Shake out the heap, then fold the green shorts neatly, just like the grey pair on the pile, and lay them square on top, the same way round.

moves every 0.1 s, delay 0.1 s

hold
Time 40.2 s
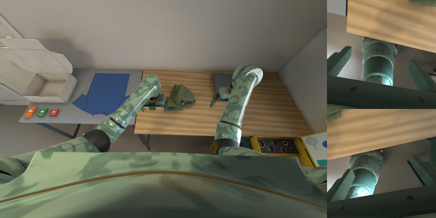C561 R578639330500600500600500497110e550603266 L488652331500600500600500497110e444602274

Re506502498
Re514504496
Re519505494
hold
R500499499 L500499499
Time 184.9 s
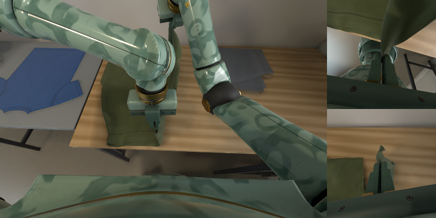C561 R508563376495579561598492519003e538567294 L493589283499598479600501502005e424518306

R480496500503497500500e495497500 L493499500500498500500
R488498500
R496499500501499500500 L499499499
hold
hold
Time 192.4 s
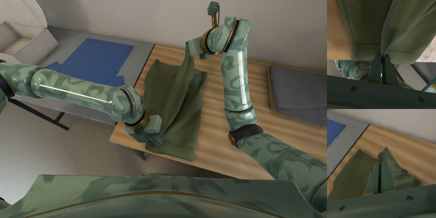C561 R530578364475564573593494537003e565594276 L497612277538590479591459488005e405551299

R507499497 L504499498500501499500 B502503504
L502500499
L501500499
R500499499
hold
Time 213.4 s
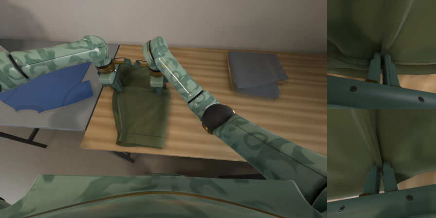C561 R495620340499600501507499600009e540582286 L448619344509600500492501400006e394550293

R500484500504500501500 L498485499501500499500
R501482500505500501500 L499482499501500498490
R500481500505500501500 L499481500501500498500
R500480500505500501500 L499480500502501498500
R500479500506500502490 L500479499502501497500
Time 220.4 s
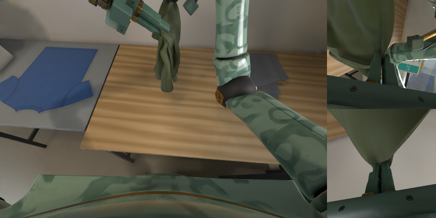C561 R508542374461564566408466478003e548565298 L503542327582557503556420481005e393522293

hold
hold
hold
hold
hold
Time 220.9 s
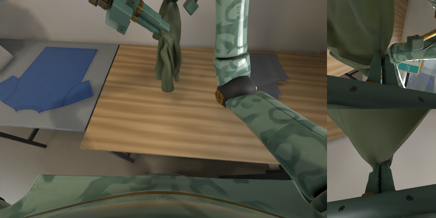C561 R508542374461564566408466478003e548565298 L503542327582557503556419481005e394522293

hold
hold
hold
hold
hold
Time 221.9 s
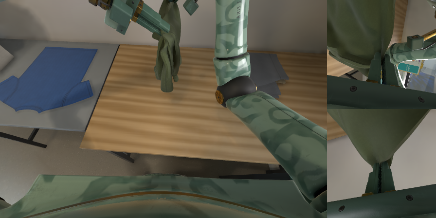C561 R508542374461564566408466478003e548565298 L503542327582557503556420481005e394522293

hold
hold
hold
hold
hold
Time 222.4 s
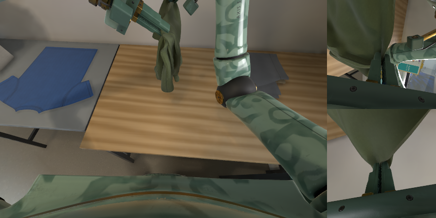C561 R508542374461564566408466478003e548565298 L503542327582557503556420481005e394522293

hold
hold
hold
hold
hold
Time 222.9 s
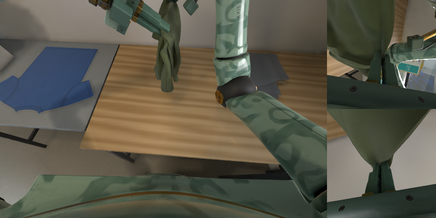C561 R508542374461564566408466478003e548565298 L503542327582557503556420481005e394522293

hold
hold
hold
hold
B501499498
B503496495
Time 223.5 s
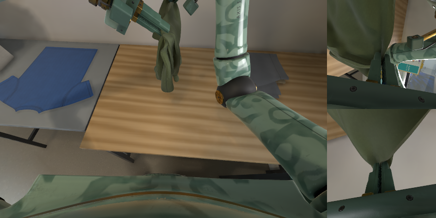C561 R508542374461564566408466478003e548565298 L503542327582557503556419481005e394522294

B506491490
B510486484
B513482479
B515480475
B517476471
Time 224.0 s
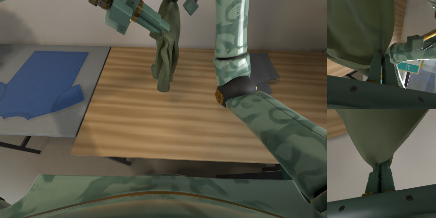C561 R508542374461564566408466478003e550565298 L503542327582557503556419481005e396522295

B518474468
B520471466
B521470464
B521470464
B521470464
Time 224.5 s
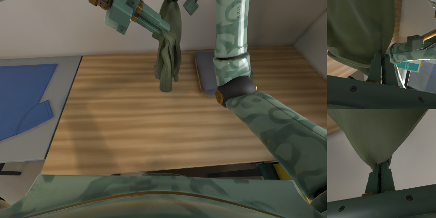C561 R508542373461564566408466478003e550565298 L503542327582557503556420481005e396522296

B520470465
B519473467
B518474469
B516477473
B514481477
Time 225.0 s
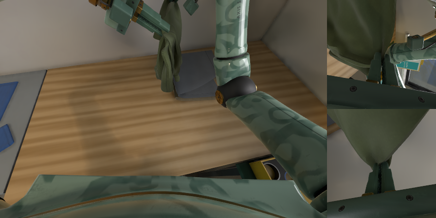C561 R508542374461564566408466478003e548565298 L503542327582557503556420481005e393522293

B511485482
B508489487
B504493492
hold
hold
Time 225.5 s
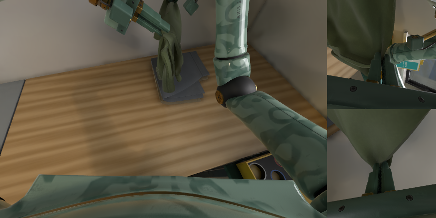C561 R508542373461564566408466478003e547565297 L503542327582557503556420481005e393522293

hold
hold
hold
hold
hold
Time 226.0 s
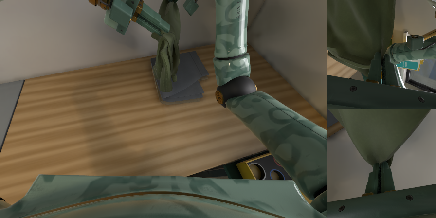C561 R508542373461564566408466478003e548565298 L503542327582557503556420481005e393522293

R500499499 L500499499500500500500
hold
hold
hold
hold
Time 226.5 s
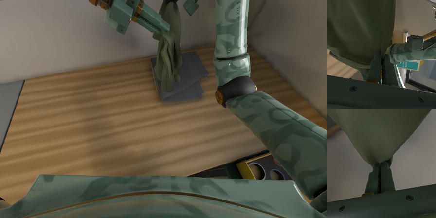C561 R508542373461564566408466478003e548565298 L503542327582557503556420481005e394522293

hold
hold
hold
hold
hold
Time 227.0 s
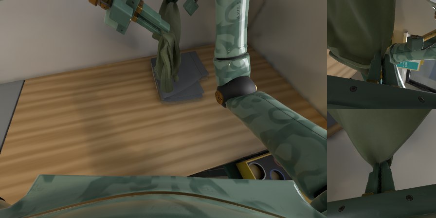C561 R508542373461564566408466478003e548565298 L503542327582557503556420481005e394522293

hold
hold
hold
hold
hold
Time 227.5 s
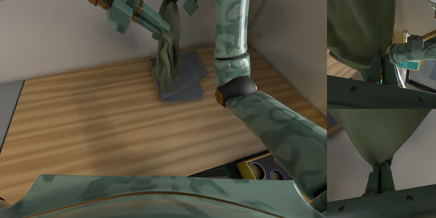C561 R508542373461564566408466478003e548565298 L503542327582557503556420481005e394522293

hold
hold
hold
hold
hold
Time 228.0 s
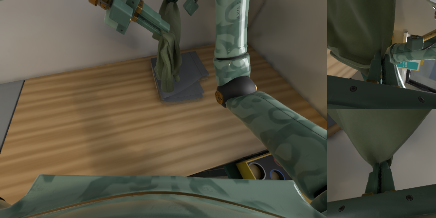C561 R508542373461564566408466478003e548565298 L503542327582557503556420481005e394522293

hold
hold
hold
R501499500 L501499499
R505499503500499500500e497499500 L506499502500499499500
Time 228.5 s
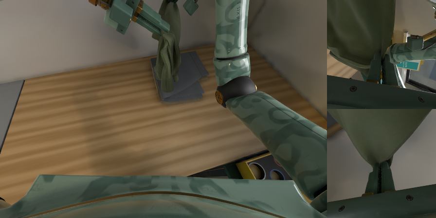C561 R508542373461564566408466478003e548565298 L503542327582557503556420481005e394522293

R510499507500498501500e496497501 L512499505501498499500
R513499509499497501500e499495502 L518499507501497499500
R516499510499497501500e500494503 L521499509501496498500
R518499511499497501500e499493503 L523499510501495498500
R519500512499497501500e499491504 L524499510502494498500
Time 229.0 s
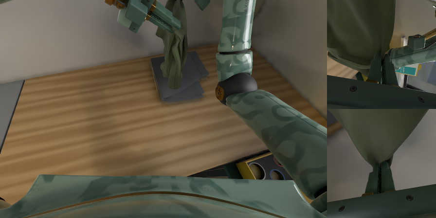C561 R515542378456565562410464474003e547563299 L512542332583555509556419483005e401520298

R520499512499497501500e501489505 L526499511502494498500
R522499512499497501500e502488505 L527499512502494498500
R523499513498496501500e504485506 L529499512502494498500
R524500513498496501500e505483507 L530499512502494497500
R525500513498496501500e506482506 L531499513502494497500
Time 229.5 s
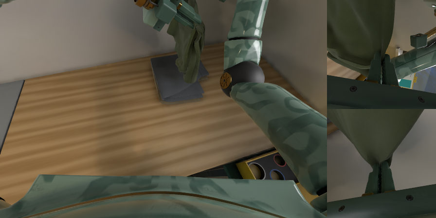C561 R527543385450566556413461469003e549555302 L527543338583552519555418486005e413515302

R525500512499496501500e506481506 L531500513501494497500
R526500512500497501500e505481506 L531499512501495497500
R527500511501498500500e505482505 L531500511499496496500
R526500511502498499500e507484504 L531501511498497496500
R526501511503499499500e509485505 L531501511498498495500
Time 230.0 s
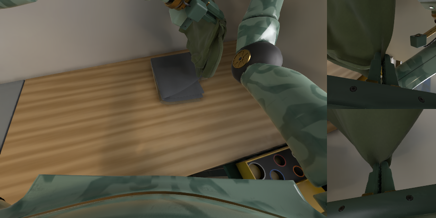C561 R539543391446566552416460464003e552547304 L541543345583549525552415491005e426513305

R526502510503499499500e510486504 L530501510498499495500
R525502510503499499500e511485503 L529502509498499496500
R524502509503499499500e512485503 L527502509498499496500
R522502508503499499500e512485503 L526502508498499496500
R520502507e513487502 L524502507498499496500
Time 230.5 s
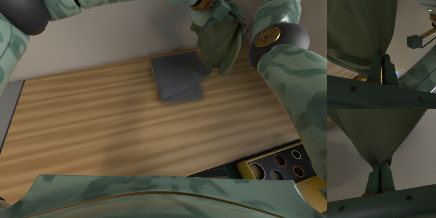C561 R553545396445565553416463460003e557539305 L556545350586544525547412495005e441519308

R518501506502499499500e515487501 L522502506498499496500
R517501505502499499500 L519502505498499497500
R514501505502500499500 L516501504498499497500
R508500502 L509500502
R502499500501500500500 L503499500
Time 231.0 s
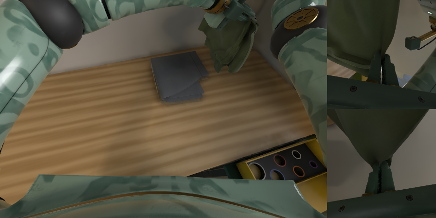C561 R561546399446564554416465458003e565533305 L566547353588541525543410499005e452525308

hold
hold
hold
hold
hold
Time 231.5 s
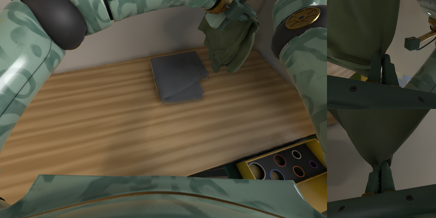C561 R562546400446564554416465457003e566533305 L567546354588541525542409499005e454526307

hold
hold
hold
hold
hold
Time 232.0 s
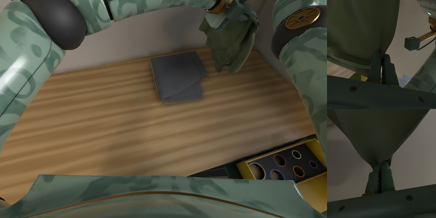C561 R562546400446564554416465457003e566533305 L567546354588541525542409499005e454526307

hold
hold
hold
hold
hold
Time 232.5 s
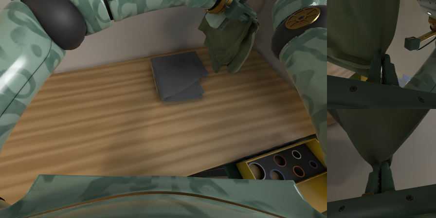C561 R562546400446564554416465457003e566533305 L567546354588541525542409499005e454526307

hold
hold
hold
hold
hold
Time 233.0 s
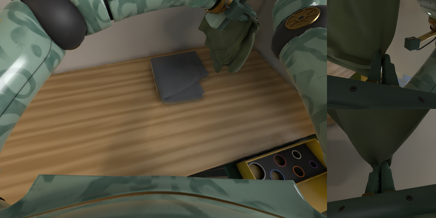C561 R562546400446564554416465457003e566533305 L567546354588541525542409499005e454526307

hold
hold
hold
hold
hold
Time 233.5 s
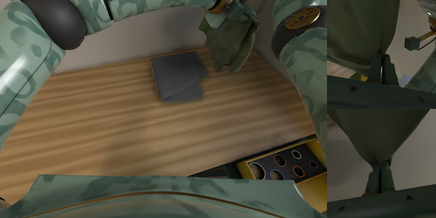C561 R562546400446564554416465457003e566533305 L567546354588541525542409499005e454526307

hold
R500506500 L500505498
R500513500500500500500 L500511498
R500518500 L500516499
R500519500500500500500 L499516499501500500500
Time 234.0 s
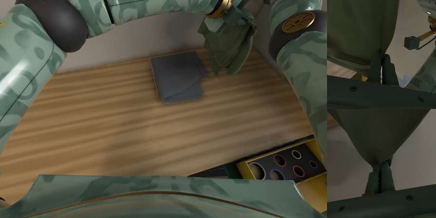C561 R562551400446565554416465458003e565536305 L567551353588541525542409499005e453528308

R499520499499501500500 L499518498
R499521499 L499519497
R499523500 L498520497500501499500
R500524500500500500500 L498521498
R498526500499500500500 L497521498500501500500
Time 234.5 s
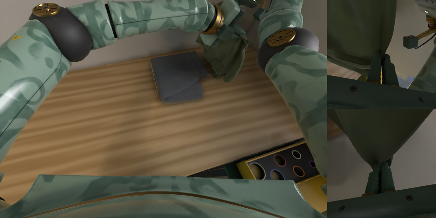C561 R562562400446566553416465459003e564541305 L566561353588541525542409498005e453533308

R497526500499500500500 L496520497
R494527499498500499500 L494520496
R491525498 L492520496499500500500e493505501
R488523498499500499500 L490519496e492504501
R487519498499499499500 L489516495499500501500e490504501
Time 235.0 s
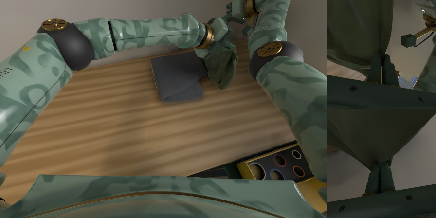C561 R558577399447568550416464460003e561549304 L563573353588541525543410499005e450539308

R485515496498499498500 L487514494499500502500
R483511496 L486513494499500502500
R480508495499499499500 L483511493499499502500
R478508494498499499500 L480511492498499502500
R476506494498499498500 L478509492498500503500
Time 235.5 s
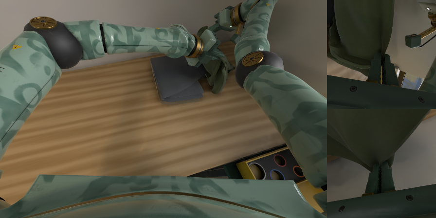C561 R550584397447571547416464460003e556552303 L556580351586545526546411501005e445538309

R474506493 L478508492
R474504493499499499500 L477507492499500502500e481490500
R474503493499499499500 L477506492499499502500
R475501493499499499500 L478504492499499502500
R476501493499499499500 L479503492499500502500
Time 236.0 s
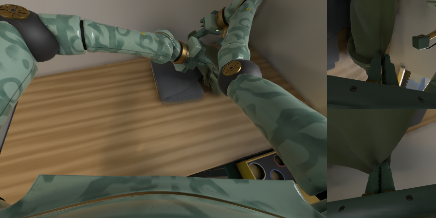C561 R536587393449574544415466459003e544557300 L542584347583549526550414503005e432534309

R477501493499499499500 L480502492499500502500
R480500494 L483501493
R488499496 L490501495
R496498499500500500500
hold
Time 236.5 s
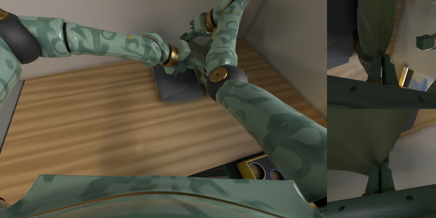C561 R528587391449575543415466459003e539558298 L536585345582551525552414504004e426534308

R501499500
hold
hold
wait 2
R494502498500500500500 L495501498499500501500
R489504496499500499500 L490504496499500502500
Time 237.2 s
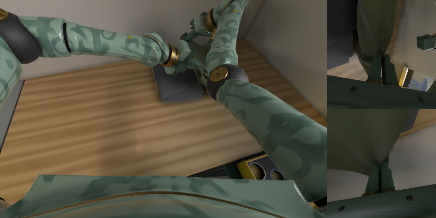C561 R528587391449575543415466459003e538558298 L535585345582551525552415504004e425534308

R485506495 L487507495499500503500
R482507495499500499500 L485509494499500503500
R481509494498500498500e495507495 L484509494499499503500
R479510493e497512495 L482511494498499504500
R478511493499500498500e498513495 L481511493498500504500
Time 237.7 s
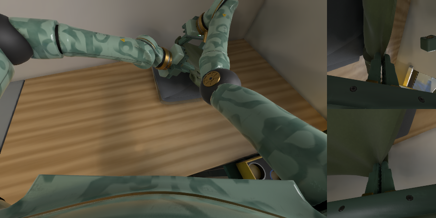C561 R520591389451577541414467460003e535560296 L529589343579555525556417506004e420535307

R478511493498500498500e498510496 L480512493498500505500
R478511493498500498500e498507496 L480512494498499505500
R478512493499500499500e497508496 L481513494498499506500
R478512494499500498500e497507496 L482513493498500506500
R480512494499500498500e498506497 L482513494498499507500
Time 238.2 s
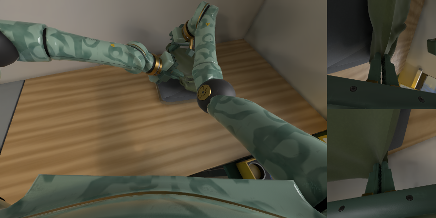C561 R509597386455580538413469462003e533565294 L519596341574563524563423509004e415534305

R482510495499500498500e498504497 L483511495499499506500
R484509494499500498500e498502498 L485510495499499506500
R485508495499500498500e498502498 L486510495499500505500
R488506496e499501499 L490507496499500504500
R493504497e499501499 L494504497
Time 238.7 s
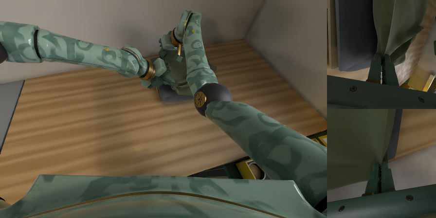C561 R500603384458583536412472463003e532567292 L510602338567571524570430511004e411533304

R498501499500500500500
hold
hold
hold
hold
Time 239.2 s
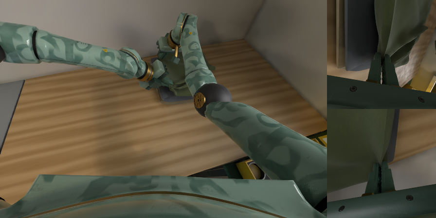C561 R498605383459584536411472463003e532567292 L508604338566572523571431512004e411533304

R498499499501501500500 L498500499
R496501499501501499500 L496501499499500501500
R494502498502501499500e500505498 L494503498
R493502498e501507497 L493503498500499501500
R493503498502501499500e500507496 L493503497500499501500
R491503498503501499500e498506496 L493503498500500502500
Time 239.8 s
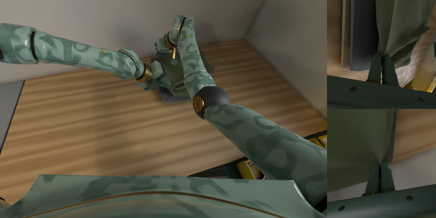C561 R496605383460583538410474464003e531569291 L506605337565573523572432512004e409533303

R492502498503501499500e498505496 L493503498
R493503497e498505497 L493503497
R493502498502500500500e499504497 L493503497499500501500
R494502499e499503498 L495502498
R497501499501501499500e500501499 L497500499500500501500
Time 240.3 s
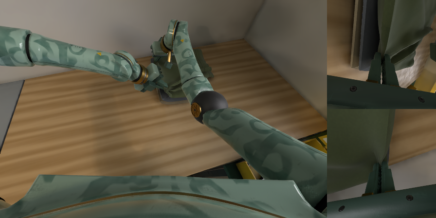C561 R492607382462583542410477464003e531571289 L503607336563574523573433513004e407533302

Re500501499
hold
L500500499
hold
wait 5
R495500499501499501500 L498500499
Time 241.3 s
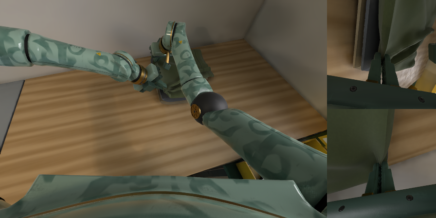C561 R491607382463583543409478465003e531571289 L502607337563574523574434513004e407533302

R491500499501499502500 L497500498
R491500499501499502500 L497500498
R494499499501499502500e502502500 L497500499
hold
R499500500501500501510 L500500499500500500510
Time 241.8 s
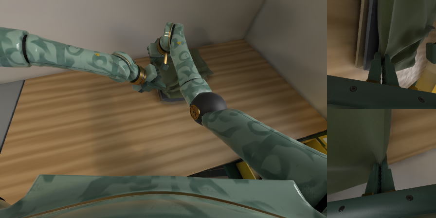C561 R488607381461581543410476463003e530571289 L501607336563574523574434513004e406533302

R499499500500500500508 L500500499500500500507
hold
hold
hold
hold
hold
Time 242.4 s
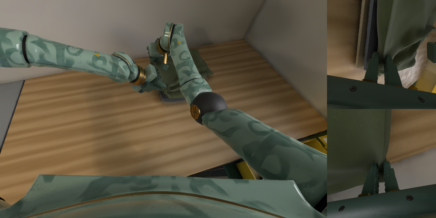C561 R488607382461581543410476463011e530571289 L501607336563574523574434513012e406533302

hold
L500499499
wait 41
R500499499501500500507 L500499500500500500507
R499499499 L499499499
R499499499500500500507 L499499499500500500507
R499499499 L498499499
R498498499 L497499499
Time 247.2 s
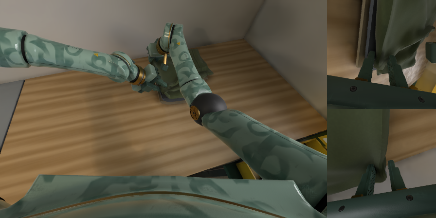C561 R488607381461581544410476463025e530572289 L500607336563574523574434513026e405533301

R494497498500499501500 L492498497
R490496497500498503500e501500500 L486497495
R489495496501498503500e502501500 L480496493
R491493496501498503504e501502499 L478494492500500500503
R495487495501499503500 L478488492500500502500
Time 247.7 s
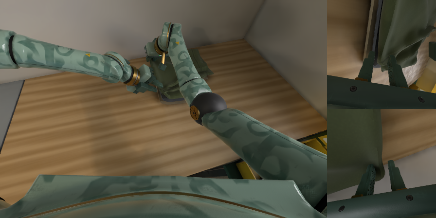C561 R484606380457579543412474461029e530572288 L493606334563574523574434513026e398531297

R499482494502499502500 L481484491499500504503
R502476492 L483478490499500504500
R504473489502500500504 L481476488499500505503
R506474489502502500500 L478476485499501506500e486474484
R509477490501503500503 L475478481499501508503e484476481
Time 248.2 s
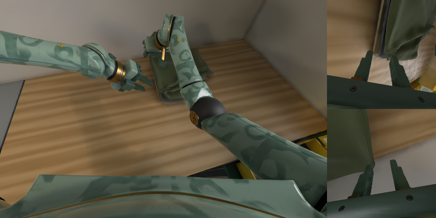C561 R484594376455577546413473459034e531576286 L482596329558579523578439514033e390520290

R515479491501503500500 L471479476499501509500e478489476
R521480492501503500504 L468480472499501509504
R525482492500503500500 L466481468499502509500
R526482493501503500500 L467482468500502508500e473501464
R517489494 L478488477500501505500e482507475
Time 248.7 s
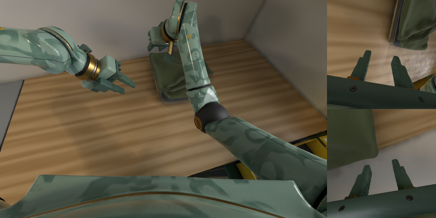C561 R493584372458576549411474464041e535579285 L468586317547586521586450513040e379515277

R506496498
R501501501 L499500500499500501500
hold
hold
hold
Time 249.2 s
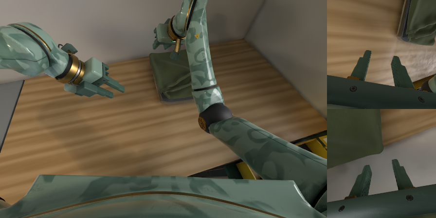C561 R497582371458576550410474465041e538580286 L462583311543588520588454512040e374517271

L500500500
hold
L499500500
L499500500
hold
